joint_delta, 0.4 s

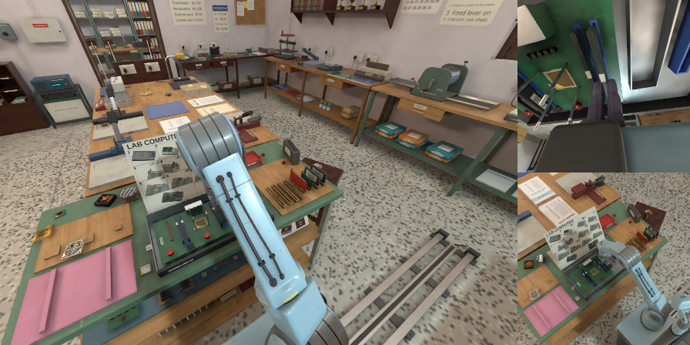R joints -12 38 -19 104 5 47 -29, 565 -13 63, 0 0 -100, -1 -100 0, 5. Torso joints 446. Base. Camera 13 139 666, 67 -41 -62, -52 -85 0

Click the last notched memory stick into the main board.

R505504505501502501494495 B500500500
